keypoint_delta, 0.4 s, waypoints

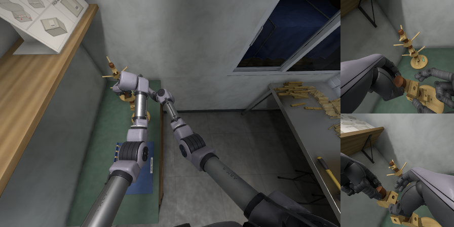R -224 619 438, -93 31 -21, -22 0 98, 43, tips 15 18 124, 23 76 125, 5 76 125, -11 40 66, -27 38 59. L -269 585 426, 0 100 0, 83 0 -56, 24, tips 15 -27 124, 22 -68 125, 5 -65 125, -11 -40 61, -27 -38 55. Base. Camera 965, 0 90 44, 100 0 0

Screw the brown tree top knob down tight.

R472513493497496506500496497t500500500i500500500m500499500r500501499l500500500 L501505499465499495532499505t504470488i499517495m500512495r500499496l500499497 B500500500
